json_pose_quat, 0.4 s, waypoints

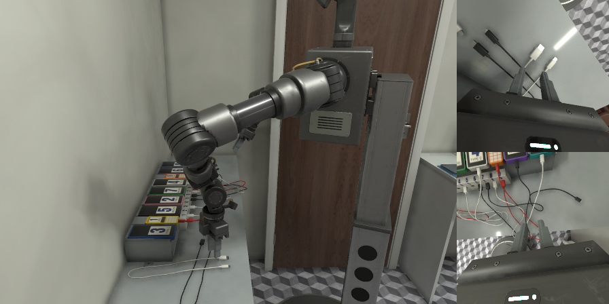R 508 -226 984, 44 25 -86, 50 -87 0, 22. L 344 359 849, 0 1 -100, -81 58 0, 31. Base. Camera -43 1133 1502, 37 -86 -34, -92 -40 0
{"right": {"position": [0.508, -0.226, 0.984], "rotation": [0.066, -0.932, -0.250, -0.252], "gripper": 0.022}, "left": {"position": [0.344, 0.359, 0.849], "rotation": [0.003, -0.456, 0.890, 0.003], "gripper": 0.031}, "base": [0.000, 0.000, 0.000]}

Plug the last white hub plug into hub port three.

{"left": {"position": [0.326, 0.333, 0.811], "rotation": [0.001, -0.377, 0.926, -0.001]}, "base": [0.000, 0.000, -0.001]}
